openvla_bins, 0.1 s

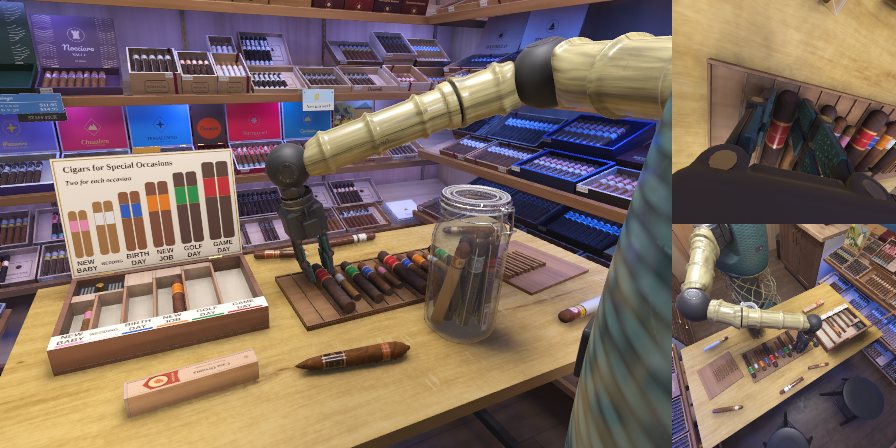R -40 92 883, 22 87 44, 89 -36 28, 32. Base. Camera 1189, 1 -93 -36

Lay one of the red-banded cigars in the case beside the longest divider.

128 129 128 128 128 128 74 128 128 128
